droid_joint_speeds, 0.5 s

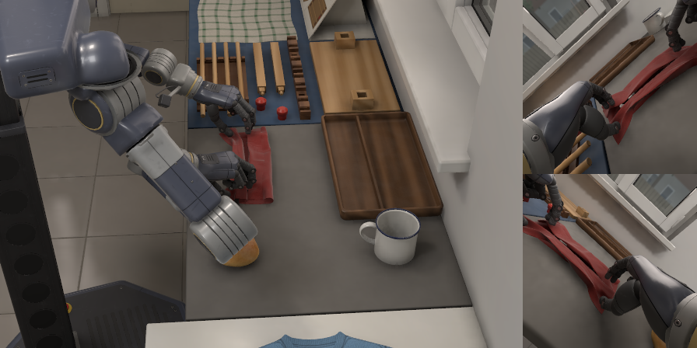R joints 50 48 -147 122 -35 -96 105, 342 -94 24, 41 -1 -91, 91 -2 41, 36, tips 15 22 124, 24 74 125, 7 73 125, -10 40 66, -21 39 59. L joints 100 41 -133 116 15 -25 16, 413 107 25, 35 -22 -91, -78 47 -41, 35, tips 15 -23 124, 23 -73 126, 6 -73 125, -10 -40 66, -22 -40 59. Torso joints 530. Base. Camera -55 -1379 1155, 26 73 -63, 94 -34 0

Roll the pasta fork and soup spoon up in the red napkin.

[0.00, -0.10, -0.02, 0.05, 0.09, -0.07, -0.06, 0.56, 0.000, -0.007, 0.002, 0.000, 0.000, 0.000, 0.000, 0.000, 0.000, 0.000, 0.000, 0.000, 0.000, 0.000, 0.000, 0.09, 0.09, -0.12, 0.12, -0.02, -0.15, 0.04, 0.56, 0.000, 0.008, 0.001, 0.000, 0.000, 0.000, 0.000, 0.000, 0.000, 0.000, 0.000, 0.000, 0.000, 0.000, 0.000, -0.001, 0.000, 0.000, 0.000]
